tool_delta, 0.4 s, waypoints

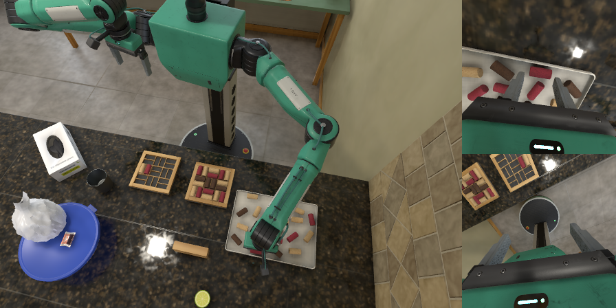R -325 615 694, 0 100 0, -89 0 45, 110. L 104 997 172, -1 100 -2, -98 0 17, 53. Base. Camera 1049, 0 87 50, 100 0 0

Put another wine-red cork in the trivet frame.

R500500500 L500502499 B500500500
